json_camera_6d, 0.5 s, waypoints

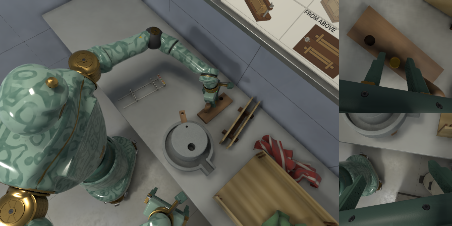R 2 296 684, 18 2 98, 88 44 -17, 110. L 234 -57 1036, 31 50 81, -39 84 -37, 36. Base. Camera 982, 2 -40 -92
{"right": {"position": [0.002, 0.296, 0.684], "rotation": [0.441, -0.896, -0.061, 0.880, 0.444, -0.168], "gripper": 0.110}, "left": {"position": [0.234, -0.057, 1.036], "rotation": [0.869, 0.203, -0.452, -0.389, 0.844, -0.370], "gripper": 0.036}, "base": [0.000, 0.000, 0.000]}

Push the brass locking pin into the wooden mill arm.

{"right": {"position": [0.002, 0.296, 0.684], "rotation": [0.441, -0.896, -0.062, 0.880, 0.444, -0.168], "gripper": 0.110}, "left": {"position": [0.233, -0.058, 1.036], "rotation": [0.869, 0.203, -0.451, -0.389, 0.844, -0.370], "gripper": 0.000}, "base": [0.000, 0.000, 0.000]}
